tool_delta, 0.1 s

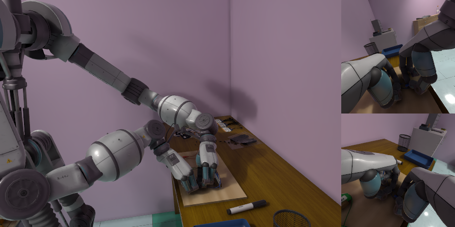R 30 528 784, 27 94 23, 42 10 -90, 0, tips 24 47 133, 27 70 135, 9 54 93. L 72 526 780, -27 94 -22, -23 16 96, 0, tips 24 -48 133, 28 -65 136, 9 -56 79. Base. Camera 535, -2 28 96, 100 8 0

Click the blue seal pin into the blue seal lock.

R500499502500500500500t500502499i500497499m500500499 L500500501500500500500t501492496i502510494m500500500 B500500500
